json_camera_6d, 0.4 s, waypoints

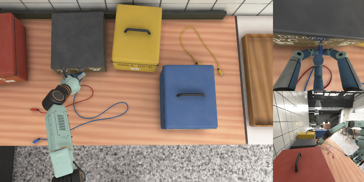R -286 -76 1181, 22 -46 86, 92 39 -3, 13, tips 0 -6 141, 10 14 145, 18 -11 95. Base. Camera 1192, 2 -18 -98
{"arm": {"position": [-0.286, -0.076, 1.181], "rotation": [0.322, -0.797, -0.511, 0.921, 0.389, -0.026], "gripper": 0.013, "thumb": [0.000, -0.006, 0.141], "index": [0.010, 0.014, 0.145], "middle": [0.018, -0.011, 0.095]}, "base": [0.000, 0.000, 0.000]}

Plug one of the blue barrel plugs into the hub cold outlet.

{"arm": {"position": [-0.285, -0.081, 1.181], "rotation": [0.334, -0.787, -0.519, 0.913, 0.407, -0.029], "gripper": 0.000, "thumb": [0.000, 0.004, 0.135], "index": [-0.001, -0.003, 0.136], "middle": [0.018, -0.011, 0.096]}, "base": [0.000, 0.000, 0.000]}
